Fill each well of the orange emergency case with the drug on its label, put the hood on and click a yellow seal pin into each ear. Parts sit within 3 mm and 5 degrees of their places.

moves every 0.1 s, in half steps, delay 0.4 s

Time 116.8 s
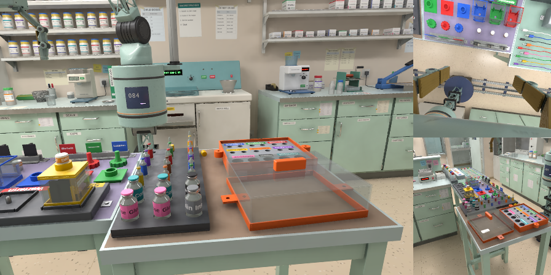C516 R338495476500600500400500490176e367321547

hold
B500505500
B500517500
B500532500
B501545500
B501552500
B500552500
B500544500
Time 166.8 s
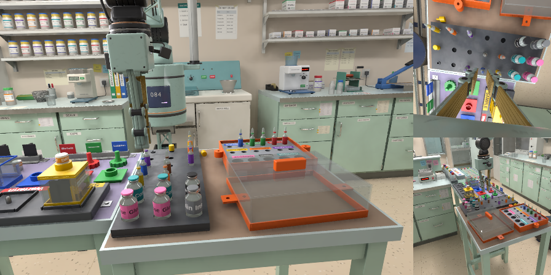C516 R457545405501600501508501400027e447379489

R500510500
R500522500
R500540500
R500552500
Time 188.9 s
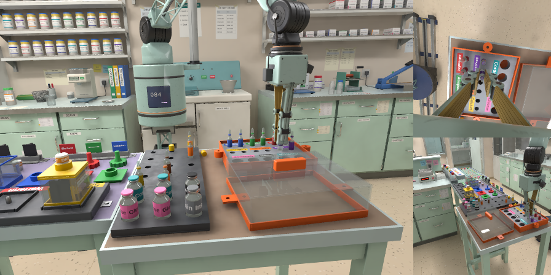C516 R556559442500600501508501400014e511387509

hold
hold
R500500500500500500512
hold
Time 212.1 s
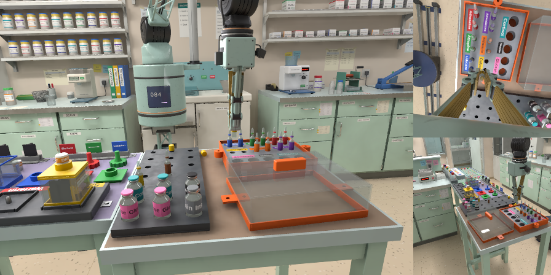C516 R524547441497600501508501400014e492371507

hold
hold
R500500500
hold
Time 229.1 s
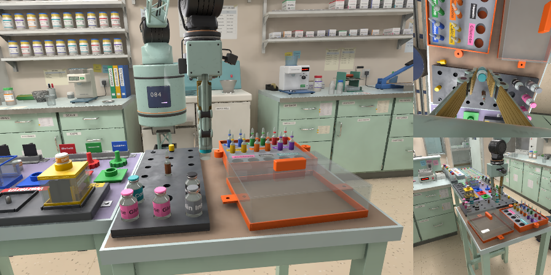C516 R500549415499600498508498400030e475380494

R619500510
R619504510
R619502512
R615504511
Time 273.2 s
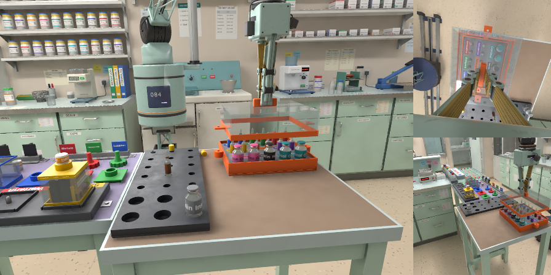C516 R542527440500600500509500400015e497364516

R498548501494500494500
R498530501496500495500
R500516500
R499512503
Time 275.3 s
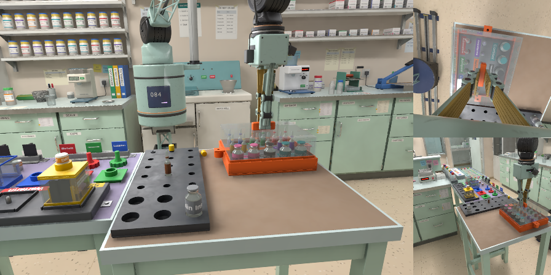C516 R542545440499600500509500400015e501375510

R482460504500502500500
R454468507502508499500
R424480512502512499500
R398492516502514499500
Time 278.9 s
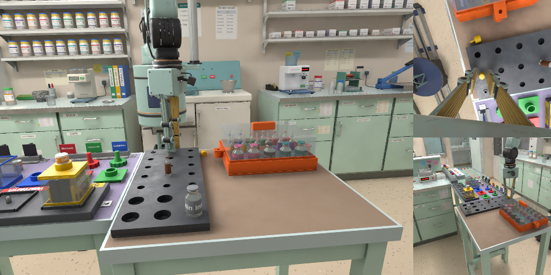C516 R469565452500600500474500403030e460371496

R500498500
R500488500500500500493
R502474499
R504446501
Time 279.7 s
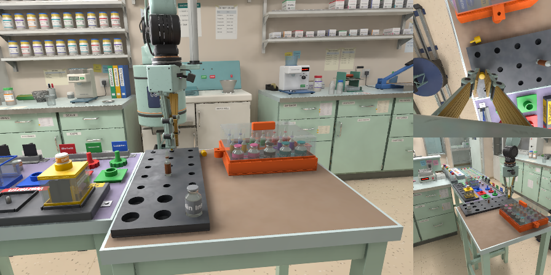C516 R469561452500600499474499403016e459369497

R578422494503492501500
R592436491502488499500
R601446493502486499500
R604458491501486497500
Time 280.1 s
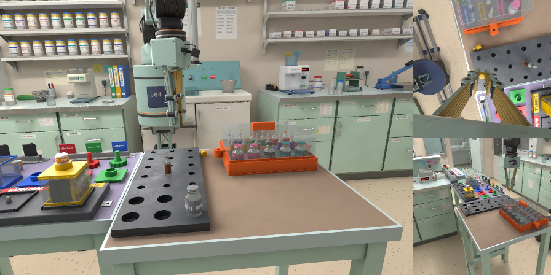C516 R475542451500600499474499403016e460356507

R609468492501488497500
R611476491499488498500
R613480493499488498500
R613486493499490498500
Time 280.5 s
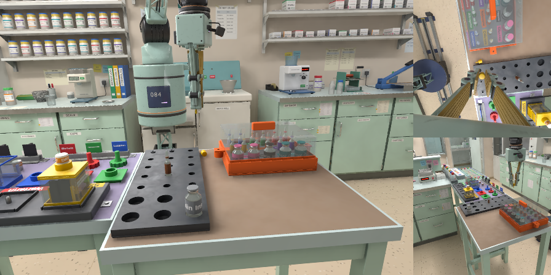C516 R494529450499600500483500402016e470350516

R613490491499492496500
R613494491499492496500
R613496491499490496500
R613498491499490496500
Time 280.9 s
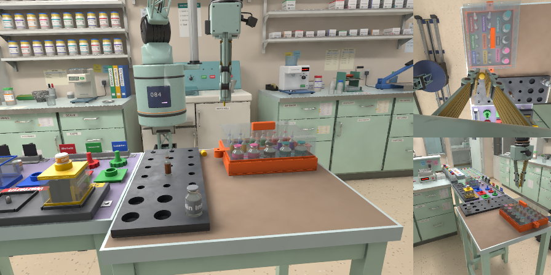C516 R516524448498600500491500400016e482351519

R613500493499490496500
R613502491499490496500
R611502491499490498500
R601502493499490496500
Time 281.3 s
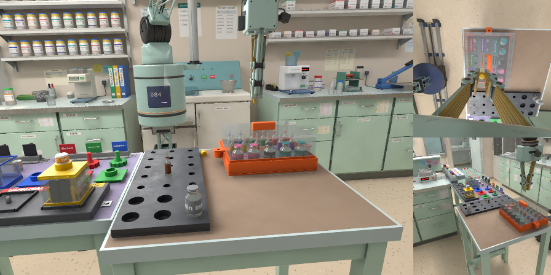C516 R539522446498600500497500400016e494357520

R588510492499492496500
R568534495499492496500
R549566495
R532594496
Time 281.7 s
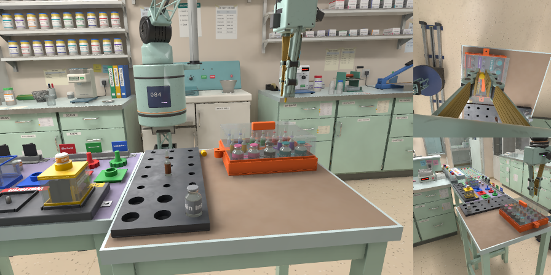C516 R562522444498600501504501400016e507366521

R518606496
R506604498497500497500
R499592498
R497566499
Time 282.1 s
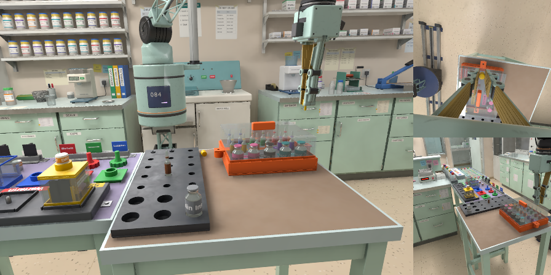C516 R575531443498600501509501400016e516377519

R497544499
R498520501
hold
R498500501
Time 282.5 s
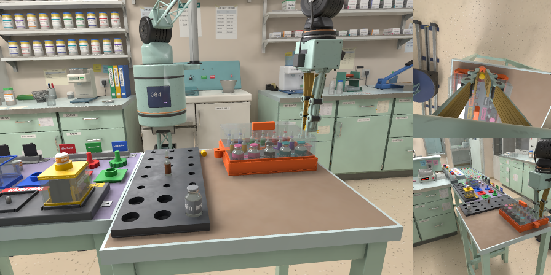C516 R577552443499600500509501400016e522392514

hold
hold
hold
R496508499
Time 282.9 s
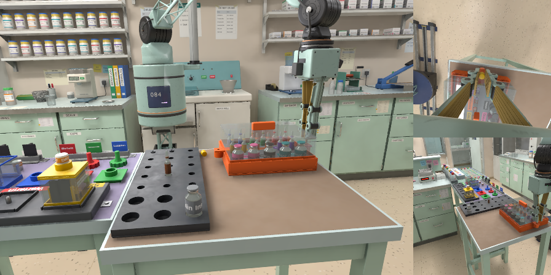C516 R577555443500600500509500400016e522393513

R493514498
R493520498
R496522499
R498524501
R500524500
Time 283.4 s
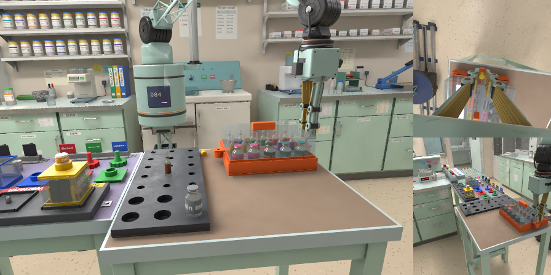C516 R577555443499600500509500400016e522393513

R501530502
R500536500
R500536500
hold
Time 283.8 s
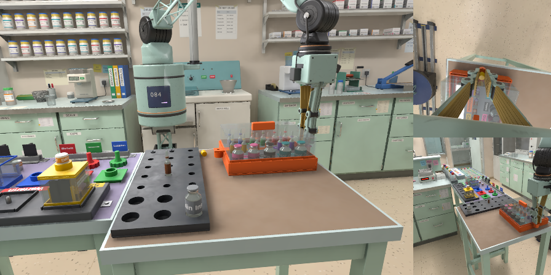C516 R576558443499600500509500400016e522395512

hold
hold
R501514502
R501504502500500500514
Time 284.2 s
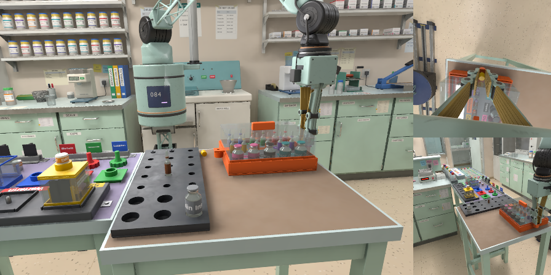C516 R576560442499600500509500400016e522397511

R501502502
R500502500
R500502500
R500498500
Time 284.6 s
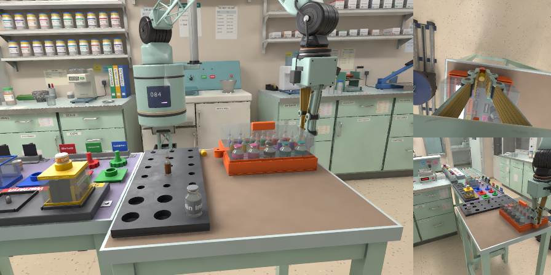C516 R576560443500600500509500400016e522396511

R500490500
R500484500
R500470500
R500462500
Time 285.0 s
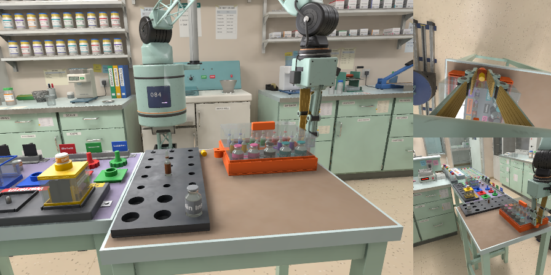C516 R576560443500600500509500400030e522396511

R502464499
R500476500
R502490499
R500496500
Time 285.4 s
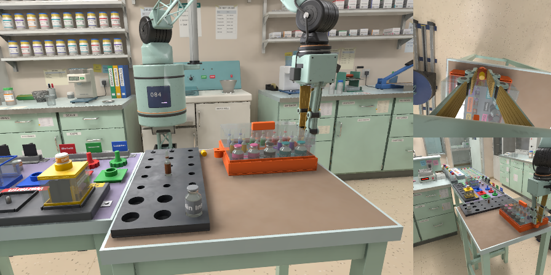C516 R576556443500600500509500400030e521392513

hold
hold
R500500500500500500470
hold
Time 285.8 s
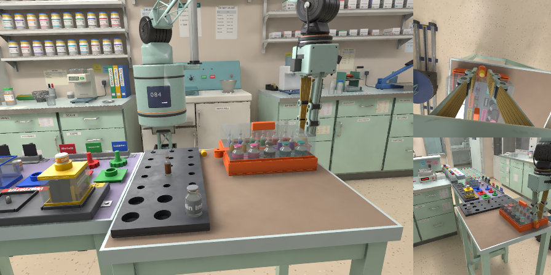C516 R576552443500600500509500400030e521390513

hold
hold
hold
hold
hold
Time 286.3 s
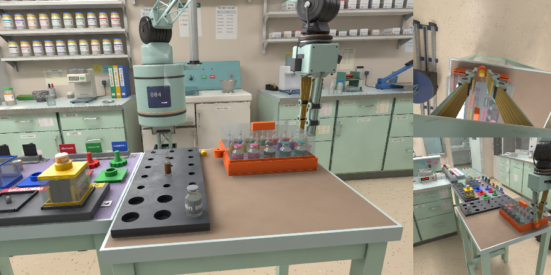C516 R576552443500600500509500400020e521390513

R504510501
R507518502
R507526502
R503524501
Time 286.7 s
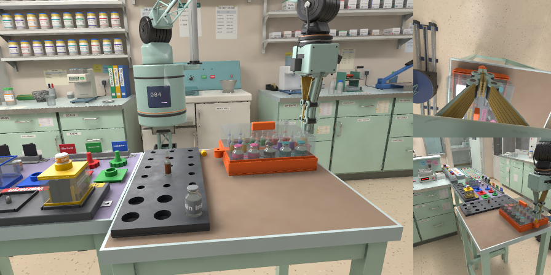C516 R576552443500600500509500400000e521390514

R500526500
R498534501
R499542503
R497546503
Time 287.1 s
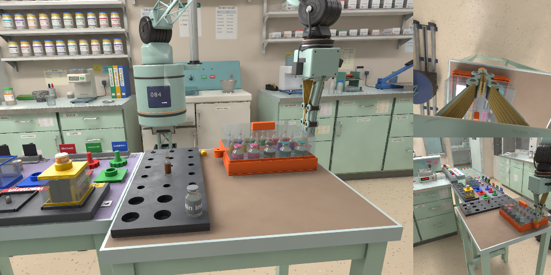C516 R577554443499600500509500400000e522393513

hold
hold
hold
hold
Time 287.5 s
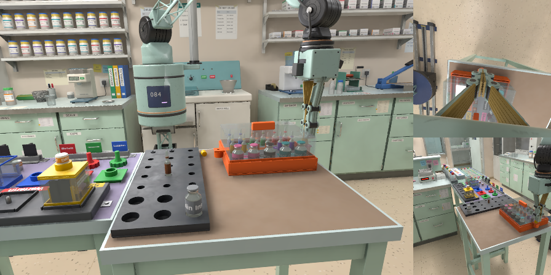C516 R578555443500600499509499400000e522394513

R489524499
R487506500
R485470501
R481434500500500500540
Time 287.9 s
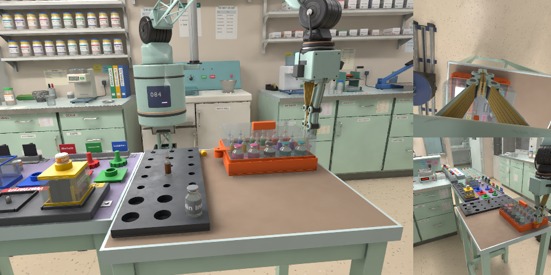C516 R579556443500600499509499400000e523394513

R459406505500498500540
R432414510500496500540
R403438513503494501540
R392454516503492501533
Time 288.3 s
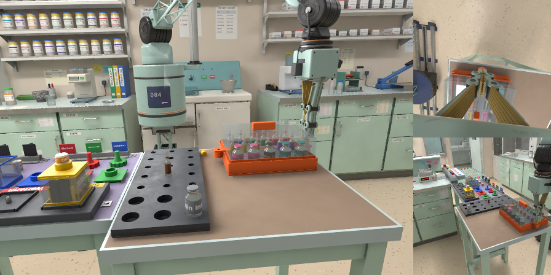C516 R576550443500600500509500400000e520389514

R383474517503492503500
R382484517503494503500
R380492518503494503500
R379498516
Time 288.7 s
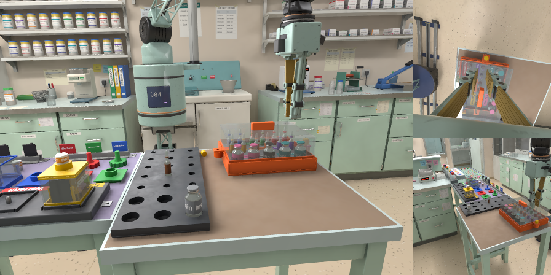C516 R559536445501600499513498401039e508371517

R380504518503494503500
R382512517503494503500
R383522517501494504500
R387534516501494504500
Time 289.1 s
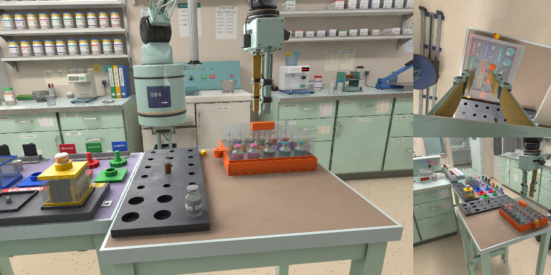C516 R538534449501600499517499401043e498363518

R397554514501492504500
R411572512
R440586509501496504500
R468588504
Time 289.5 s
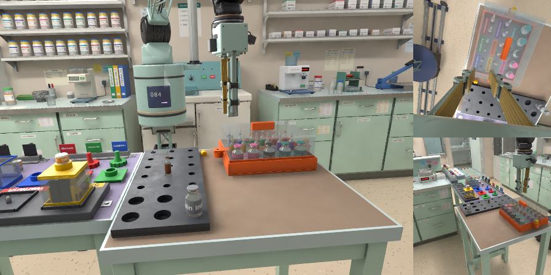C516 R514537453501600499520499402043e485357516

R488570502
R498546501
R500520500
hold
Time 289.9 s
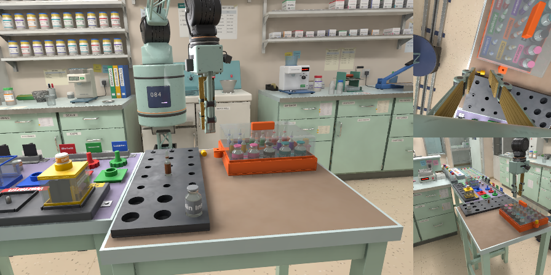C516 R498552455501600500524500403043e477362508

hold
hold
R498512501500502500500
R496524499500504500500
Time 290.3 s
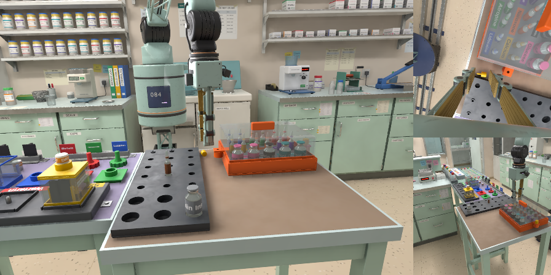C516 R498560455500600500524500403043e479369503

R496536499500504500500
R497538499
R498534501500502500500
R500526500500502500486
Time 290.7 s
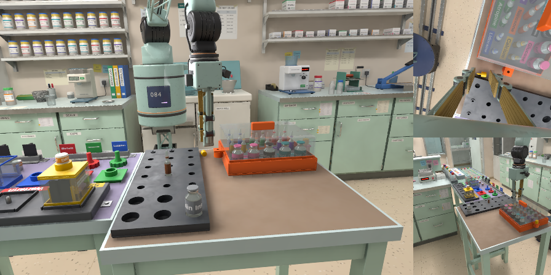C516 R497561455500600500523500403043e479370503

R500514500
hold
hold
R500498500
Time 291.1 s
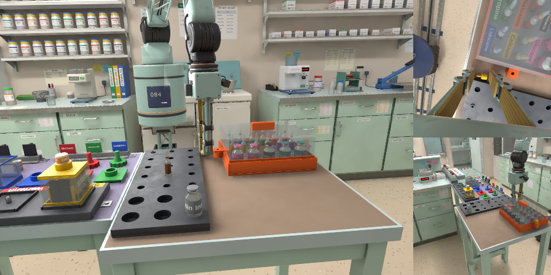C516 R497569455500600500521500402043e480376499

R500486500500500500495
R497474499
R490458495500506500500
R480452490500518500500
R465460482500540500500
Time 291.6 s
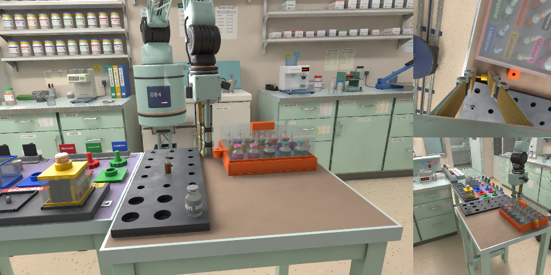C516 R497570455500600500521500402033e480377498

R450476474502562499500
R439496467502572499500
R436506466500572500500
R450516476499556503500
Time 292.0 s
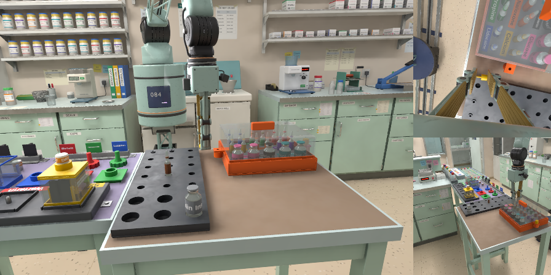C516 R495562454500600499516499401032e478371501

R470524485499536503500
R487526494499518503500
R497524499
hold
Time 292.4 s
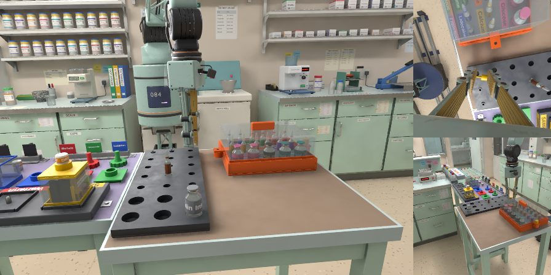C516 R484560448501600500470501405032e468370499

R501506502498500501513
hold
hold
hold
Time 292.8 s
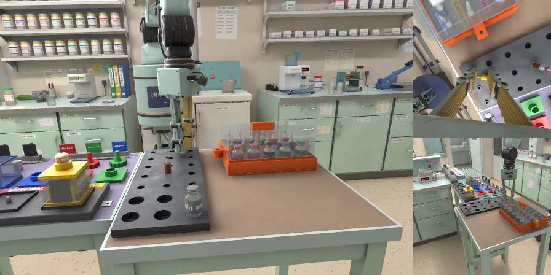C516 R480565446500600500453500412032e466374496

hold
hold
R499488498
R500474500502500499484
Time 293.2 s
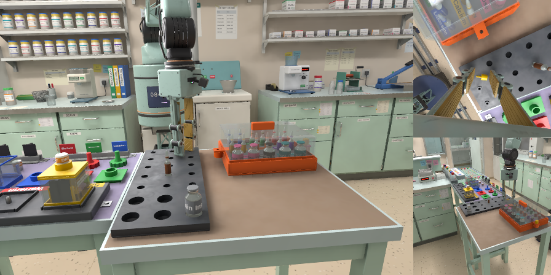C516 R480565446500600499453499412046e466374496

R500464500502504499500
R499464498504512501500
R497474499515532501500
R497486497526554502500
R494496496531566505500
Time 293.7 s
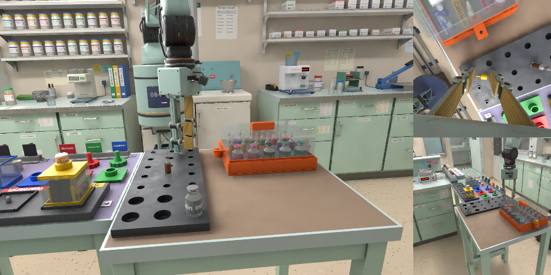C516 R480563446500600500453500412046e466373497

R494496496533568506500
R494496496533566506500
R494500494533566506500
R491500492535564505500
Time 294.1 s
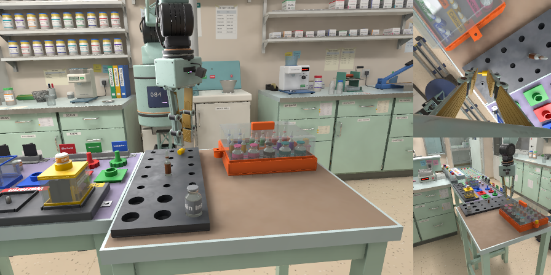C516 R479557446500600508436506424030e464371497

R491500492538564507500
R489504493540564506500
R492504496542562507500
R494504496545560509500
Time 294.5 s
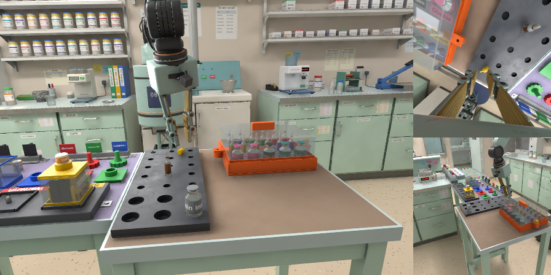C516 R478556445505595530408516464030e459382489

R497506497545556509500
R499508498536544507500
R498508501526528502500
R501506502515514499500
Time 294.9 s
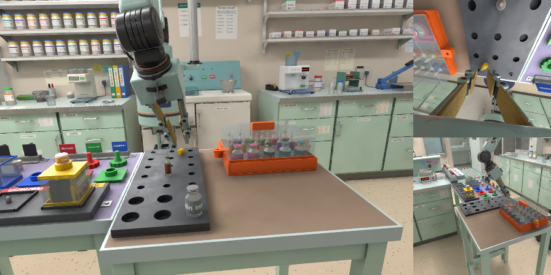C516 R476556443517585549402513512030e451397481

hold
hold
hold
hold
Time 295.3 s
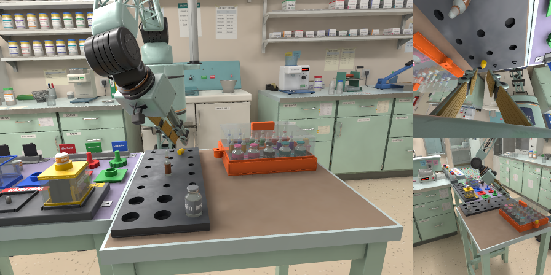C516 R476557443530573562410500543030e443413474

hold
R500510500500502500500
R500520500
R498526501500502500500
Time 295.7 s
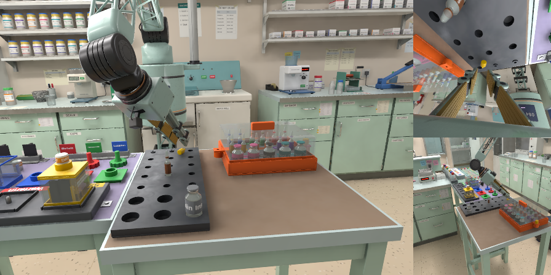C516 R476557443532571563411500545030e442415474

R498526501
R498524501
R500520500498500501482
R500512500
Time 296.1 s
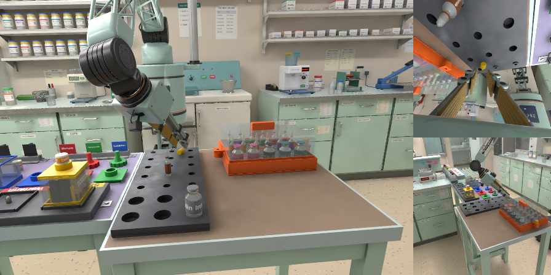C516 R476560443532571563411500546030e442416473

hold
hold
hold
hold
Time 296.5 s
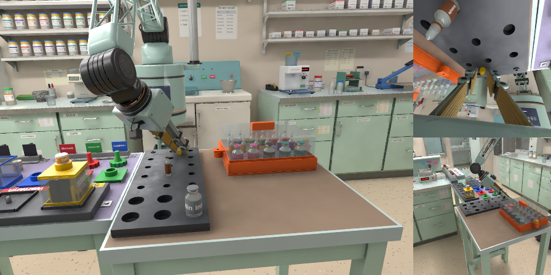C516 R476564443532571563411500546029e442420472

R500498500
R500486500
R502472499
R508456498
R511450496499498496500
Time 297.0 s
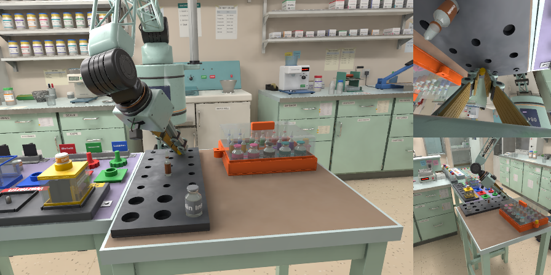C516 R476565443532571563411500546016e442420472

R515460495491482480500
R515476495481468460500
R518488496473458450500
R518490496468456445500
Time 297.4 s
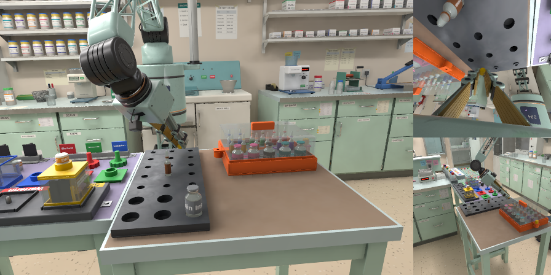C516 R477557443532572562411501546016e442413474

R519488494464456447500
R521490493462456449500
R524492490461456450500
R527496491461456450500
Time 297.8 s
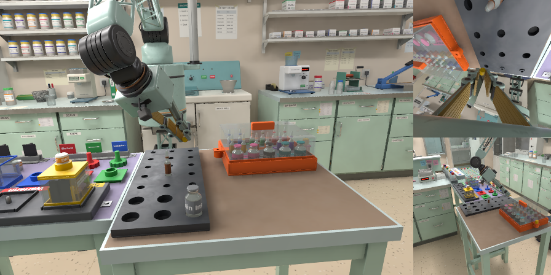C516 R480553442538571559408536517016e442409475

R529496491459456452500
R530498490457456453500
R536500488454456456500
R538500488454456456500
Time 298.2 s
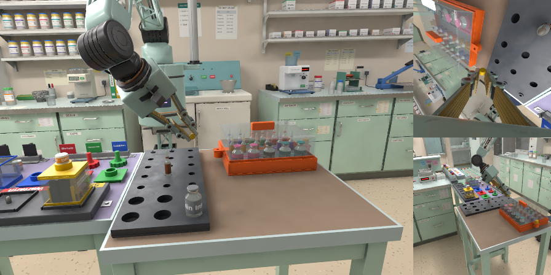C516 R484552440545572553424562481016e441406476

R538500488453456459500
R534502489451456459500
R531502492450458462500
R527502491448456462500
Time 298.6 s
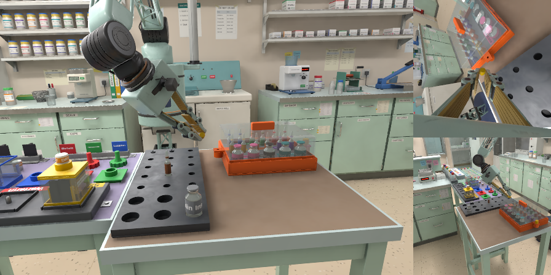C516 R491551438552571547459569440016e441404477

R521504493447456467500
R517504494448458469500
R513504496448460471500
R511504496452462474500
